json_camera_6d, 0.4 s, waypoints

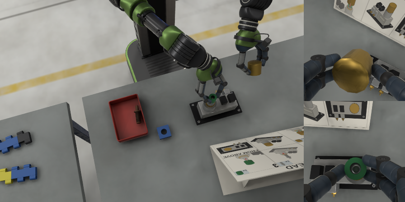R 223 -17 925, 25 76 59, -93 36 -7, 20, tips 0 -19 145, 12 19 147, -12 18 146. L 367 -125 904, 43 71 56, -78 60 -16, 41, tips 0 31 145, 12 -27 145, -12 -28 145. Base. Camera 1044, -6 -33 -94
{"right": {"position": [0.223, -0.017, 0.925], "rotation": [0.264, 0.535, -0.803, -0.931, 0.360, -0.066], "gripper": 0.020, "thumb": [0.000, -0.019, 0.145], "index": [0.012, 0.019, 0.147], "middle": [-0.012, 0.018, 0.146]}, "left": {"position": [0.367, -0.125, 0.904], "rotation": [0.449, 0.371, -0.813, -0.784, 0.600, -0.159], "gripper": 0.041, "thumb": [0.000, 0.031, 0.145], "index": [0.012, -0.027, 0.145], "middle": [-0.012, -0.028, 0.145]}, "base": [0.000, 0.000, 0.000]}

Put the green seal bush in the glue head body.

{"right": {"position": [0.223, -0.013, 0.934], "rotation": [0.260, 0.537, -0.803, -0.932, 0.358, -0.062], "gripper": 0.005, "thumb": [0.000, -0.008, 0.142], "index": [0.012, 0.009, 0.144], "middle": [-0.012, 0.011, 0.144]}, "left": {"position": [0.366, -0.125, 0.904], "rotation": [0.459, 0.367, -0.809, -0.778, 0.606, -0.167], "gripper": 0.027, "thumb": [0.000, -0.004, 0.131], "index": [0.012, -0.003, 0.137], "middle": [-0.012, -0.002, 0.137]}, "base": [0.000, 0.000, 0.000]}
